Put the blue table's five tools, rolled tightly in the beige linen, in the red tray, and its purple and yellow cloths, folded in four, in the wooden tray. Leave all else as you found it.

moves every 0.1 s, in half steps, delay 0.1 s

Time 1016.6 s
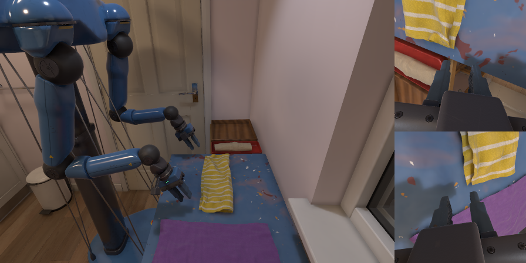C530 R481658391550586496586450493030e372612388 L490658481550587496414550507030e384614505

hold
R505486514506512506503 L505490530500498506503
R509474528511524512505 L511480560501498512505
R512470536513526513500 L511478570501498514500
R514472537513526513507 L511478568501496512500
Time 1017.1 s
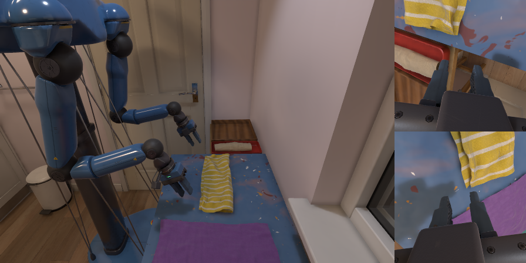C530 R483654396544590495587456477034e380614387 L491655491543590496410544507035e387615500

R514476539513526513500 L509480566503496512500
R514478541515526511500 L507482562503496514505
R514482543515528511500 L505484560501496514500
R514486545513528513503 L505486558501496514500
R516490549513526513500 L505488556501494512500
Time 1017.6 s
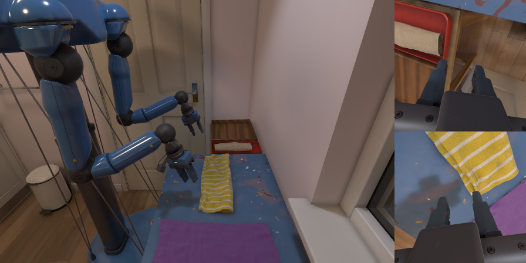C530 R488648410530595497581473448040e396617388 L493650510531595498405531503040e399617497

R518494551513526511500 L505490556500492510504
R522498553510528510500 L502490554500492510500
R523502555506530510503 L502490552500492510500
R525504559504532508500 L502492550502490508500
R527504563502532508500 L502492550500490508504
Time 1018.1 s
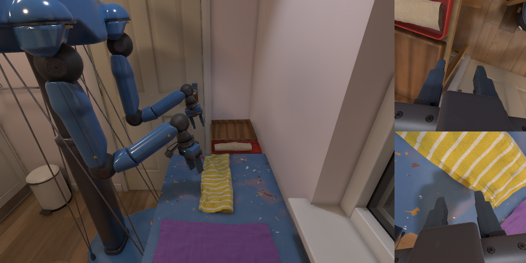C530 R493648424521598497566483427043e412617394 L494647524523597501403523496044e409617499

R529506567502530508500 L502494548500492510500
R529506571504530508503 L502494546500492510500
R529508571504532508500 L500496544500490510500
R529510571504532506500 L500498540500490508500
R529512571504532506500 L499498524
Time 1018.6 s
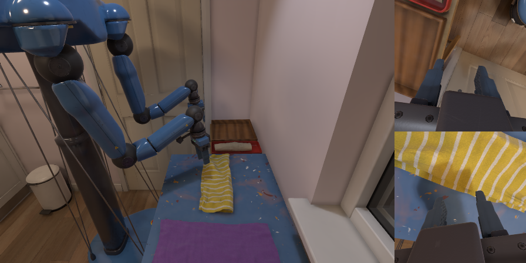C530 R502650443513599494542489410046e428613406 L495646536515599502402515487048e419617503

R527512569504532508500 L498498506500500502503
R523512565504532508500
R521512561504530506503 L500500500
R519516557500524504500 L500500500
R519520555498518504500
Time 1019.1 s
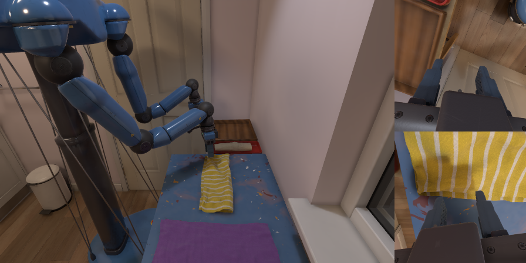C530 R509655463504600493513492401048e441604418 L494646537514599502402514487051e419616504

R516526551498516502500
R514532549498516502500
R514536547496518502500
R512534543496516502500
R505522526
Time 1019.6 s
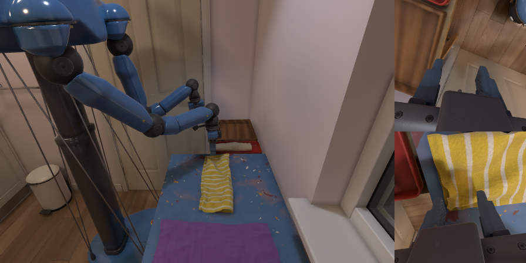C530 R512664475500599489499489401049e452592431 L494646537514599502402514487051e419616504

hold
R498500500502500500500
hold
hold
hold
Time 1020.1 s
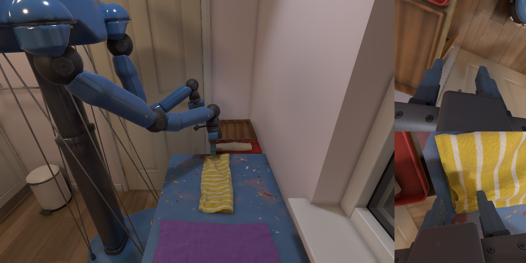C530 R512665476500599490498490401049e452591431 L494646537514599502402514487051e419616504

R504512498500502500500
R506524496
R504524496500502500500
R502520496
R502516498
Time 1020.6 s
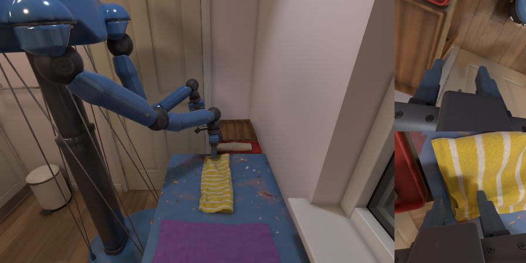C530 R513670475499599490496490401049e454590432 L495646537514599502402514487051e419616504

R500512500e504502502
R500508500
R500508498
R500506500
R500506500
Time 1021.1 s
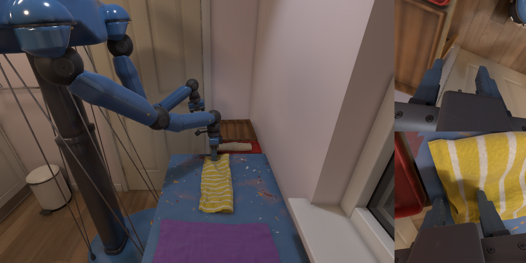C530 R513673475499599490496490401049e455589433 L495646537514599502402514487051e419617504

R500504500
hold
hold
R500504500498502500497
hold
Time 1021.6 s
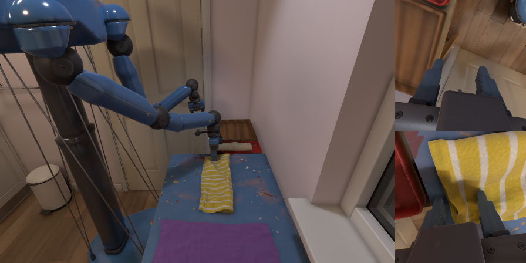C530 R513673475499599490496490401048e455589433 L494646537514599502402514487051e419617504

R500504498500500500494
R500504498498500500496
R500504496496500500494
R500504494
R500504492496500500495
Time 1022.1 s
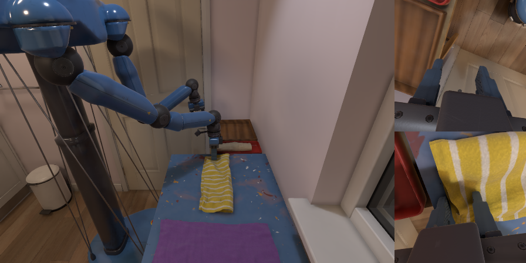C530 R514673475500599489496489401037e456588434 L494646537514599502402514487051e419617504

R500504490
R497504488496500500494
R497504486
R497504488496500500495
R500504490494500500500
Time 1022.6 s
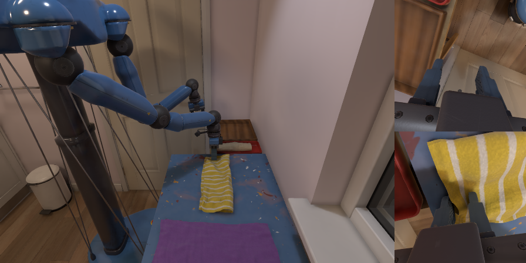C530 R513673473500599487496487401022e455589433 L494646537514599502402514487051e419617504

R500504490494500500495
R500504490
R498504490496500500495
R497504488494500500500
R500504490494500500497
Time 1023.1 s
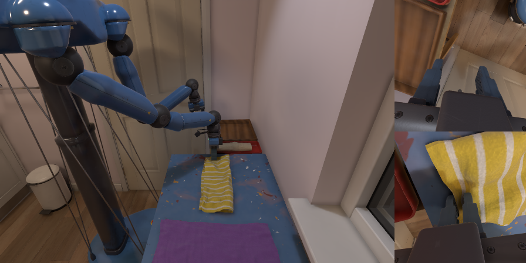C530 R513673472499599483496483401013e456588434 L494646537514599502402514487051e419617504

R500504490
R498506492496500500497
R498506494
R498506496496500502497
R498506494496500502500
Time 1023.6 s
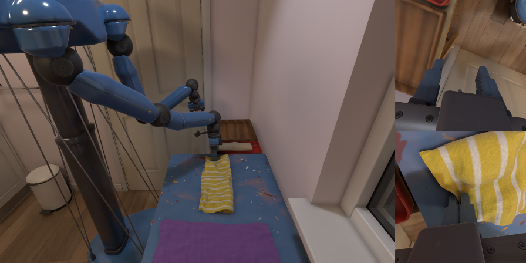C530 R513673470500598479496479402002e457586435 L494646537514599502402514487051e419617504

R498508496496500502500
R498508496
hold
R498506494
hold
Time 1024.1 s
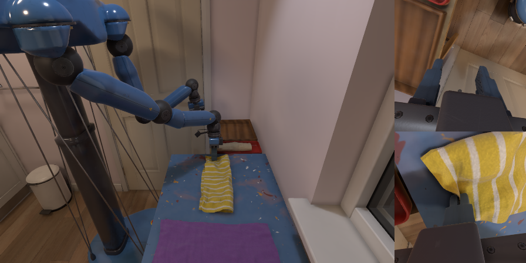C530 R514673470499597478496478403002e457585436 L494646537514599502402514487051e419617504

hold
hold
R498506498500500500510
R498506500502500500500
R498506502
R498504502504500502515
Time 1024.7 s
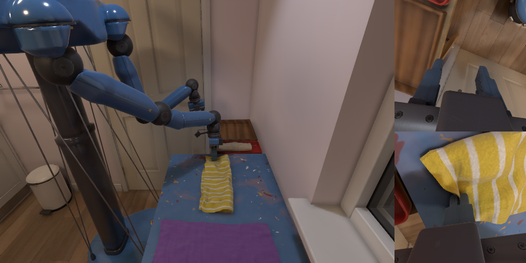C530 R514673470500598478496478402004e457586435 L494646537514599502402514487051e419617504

R496506506506500502500
R498506508506500502506
R498504508504500500500
R498504510504500500506
R498504510506500500500
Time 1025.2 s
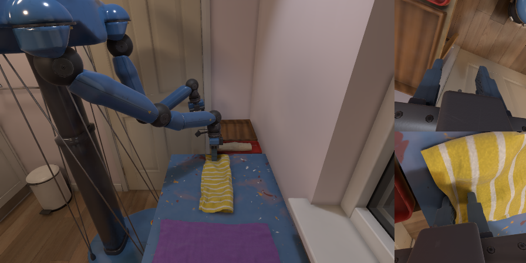C530 R513672471499598482496482402028e456587434 L494646537514599502402514487051e419617504

R498504510506500500506
R498504508506500500500
R500504506506500500500
hold
hold
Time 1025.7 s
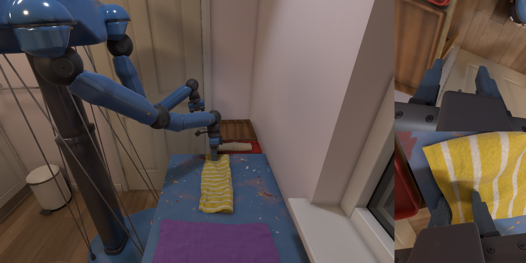C530 R513672473499599488496488401034e455589433 L494646537514599502402514487051e419617504

R498504502504500498500
R498504502508500498500
R498506500510500500500
R500508500510500500500
hold
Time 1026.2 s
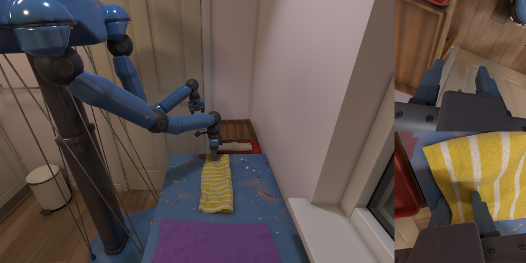C530 R513673474500600494496494400034e453593429 L494646537514599502402514487051e419617504

hold
hold
R500506500500500500497
R500506498502500500494
R500506498500500500500
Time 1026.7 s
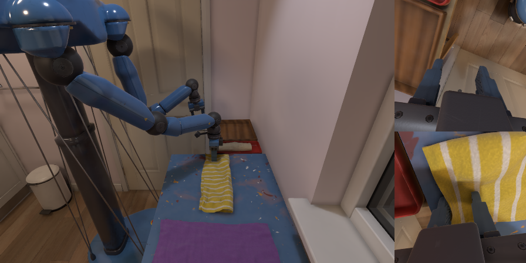C530 R513673474500600496496496400034e453594428 L494646537514599502402514487051e419617504

R500506496
R498506494498500500495
R498506494496500500500
R500506494496500500496
R500506492
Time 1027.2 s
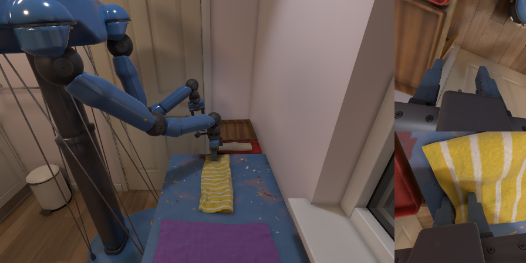C530 R513673473500600496496496400020e453594428 L494646537514599502402514487051e419617504

R498506492496500500497
R498506492496500500494
R498506494496500500500
R500506494496500500496
R500506494496500500500
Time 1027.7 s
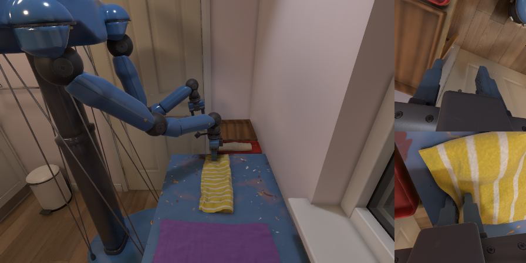C530 R513673472499600494496494400010e453594428 L494646537514599502402514487051e419617504

R498506492496500500497
R498506494494500500500
R500506496494500500497
R500506494494500500500
hold
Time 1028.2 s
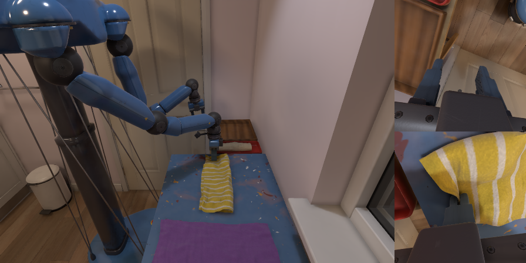C530 R513673471499599490495490401002e453592430 L494646537514599502402514487051e419617504

R498506494496498500500
R498506494494498500500
R498506496494500500504
hold
R498506498496500500500
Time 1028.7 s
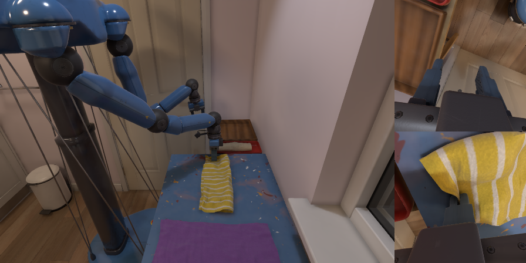C530 R513673470499599486496486401002e454591431 L494646537514599502402514487051e419617504

hold
hold
hold
hold
R498498494
R498488492
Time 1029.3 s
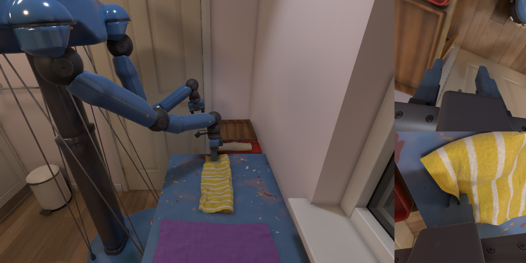C530 R513673470499599485496485401002e454591431 L494646537514599502402514487051e419617504

R500482494
R500478496
R498480494
R498482496
R500488498
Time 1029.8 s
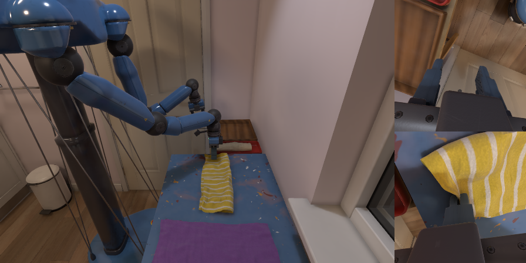C530 R513668468499599485496485401002e452594428 L494646537514599502402514487051e420617504

hold
hold
hold
R500506506
R501512512
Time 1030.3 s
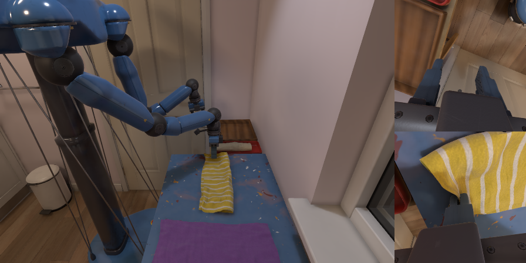C530 R513668468499599485496485401002e452594429 L495646537514599502402514487051e419617504

R501512512
R500510510
R500510508
R500510506
R500508504
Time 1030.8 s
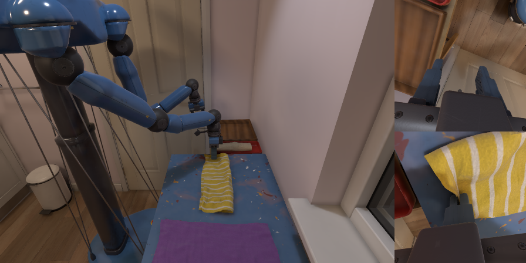C530 R513671471499599484496484401002e454591432 L495646537514599502402514487051e419617504

R500508502
R500508502
R500506502
R500504502
R500504500500500500510
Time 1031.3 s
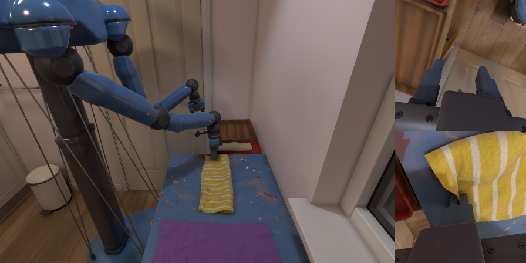C530 R513673472499599485496485401002e455589433 L494646537514599502402514487051e419617504

R500504500502500500500
R500502502504500500516
R500502502504500500500
R500502502504500500521
R498504502
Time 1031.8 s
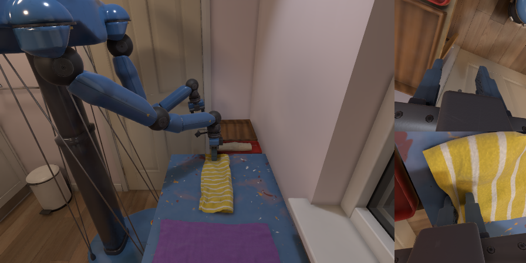C530 R514673472499599488496488401024e455590432 L494646537514599502402514487051e419617504

R498504502502500500506
R498504504504500500500
R498504502504500500507
R498504500
R498504500502500500500
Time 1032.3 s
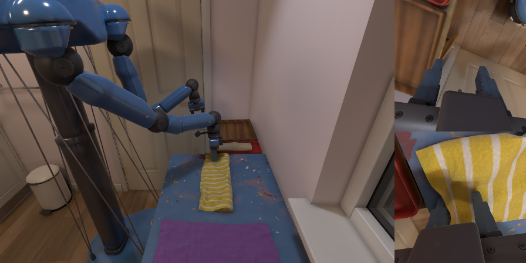C530 R514673473500600491496491401037e454591431 L494646537514599502402514487051e419617504

hold
R498504500
R498504502504500502500
R498506502508500502500
R498508498508500500500
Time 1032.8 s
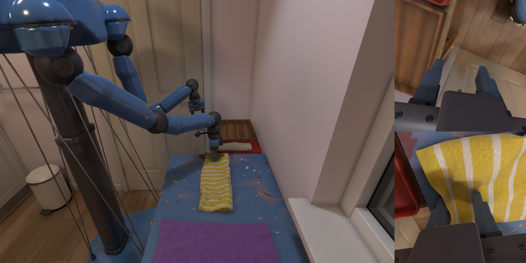C530 R514673473499600496496496400037e453593429 L494646537514599502402514487051e419617504

R498510498508500500500
hold
hold
hold
R498508496500500500497
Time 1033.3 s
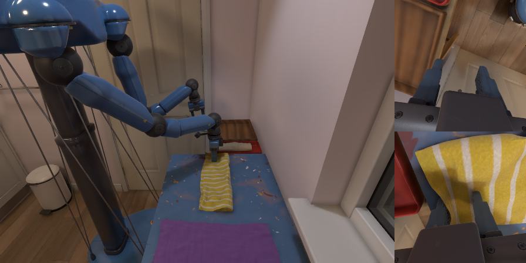C530 R514673473500600499496499400037e452595427 L494646537514599502402514487051e419617504

R498508496500500500494
R498508496
R498508494
R498508492498500500494
R498508492
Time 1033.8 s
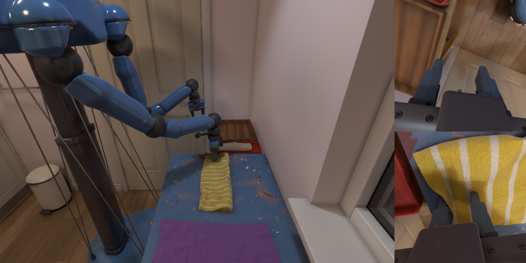C530 R514673473500600499496499400026e452595427 L494646537514599502402514487051e419617504

R498508492498500500494
R498508490
R498508490498500502497
R498508490498500502494
R498508492
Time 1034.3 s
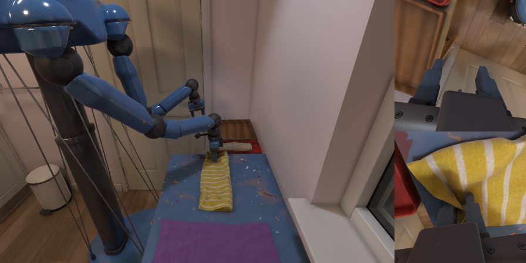C530 R514673472500600499496499400015e451596426 L494646537514599502402514487051e419617504

R498508492498500500495
R498508490
R498508490498500500497
hold
R498508492498500500497
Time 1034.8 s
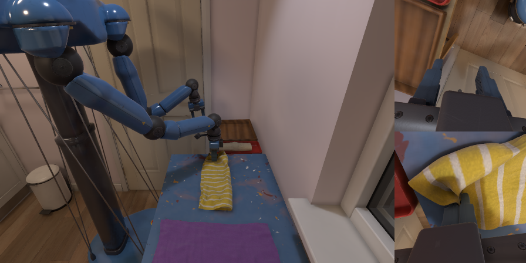C530 R514673471500600498496498400005e451597425 L494646537514599502402514487051e419617504

R498508492
R498508492
R498508492
R498508492496500502500
R498508492496500502504
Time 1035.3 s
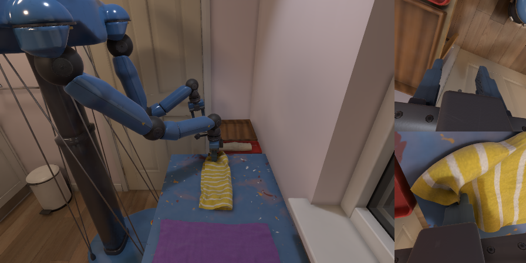C530 R514673470500600497496497400002e451597425 L494646537514599502402514487051e419617504

R498506494496500500500
hold
R498504496
hold
R498504496498500500500
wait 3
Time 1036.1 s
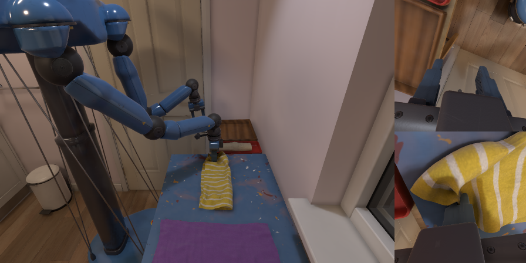C530 R513673469500600495495495400003e451596426 L494646537514599502402514487051e419617504

hold
R496496494
R496486490
R498480490
R500480492
R500480492
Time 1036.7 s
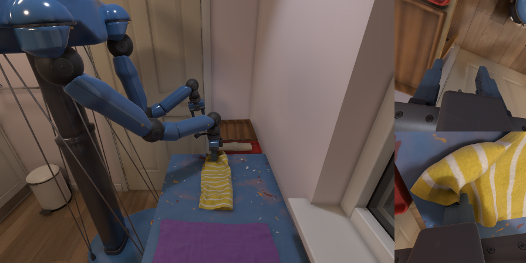C530 R513669467500600495496495400003e449599424 L494646537514599502402514487051e419617504

R498480492
R500480492
R500480492
R500488494
hold
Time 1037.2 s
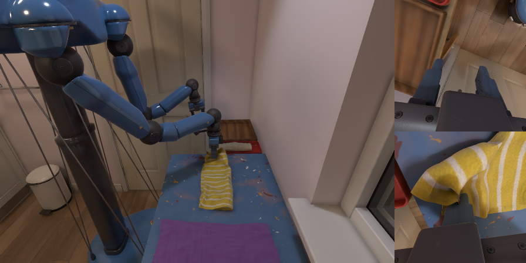C530 R513665465500600495496495400003e448600422 L495646537514599502402514487051e419617504

hold
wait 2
R500488492502500500500
R499478484506500500500
R497476480506500500500
R497476480506500500500
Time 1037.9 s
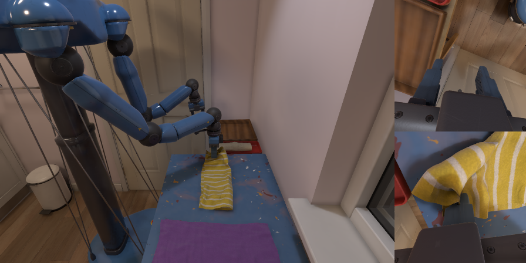C530 R513662463500600498496498400003e446602419 L495646537514599502402514487051e419617504

R497478480506500502500
R499478482506500502500
R499478482506500500500
R499478482506500500500
R500486490504500500500
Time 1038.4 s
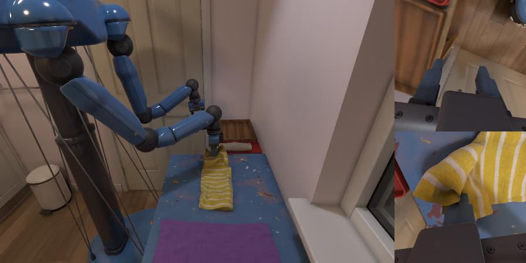C530 R512655458500600504496504400003e444605414 L495646537514599502402514487051e419617504

hold
hold
R500500500
R500496498502500500500
R497480484506500500500
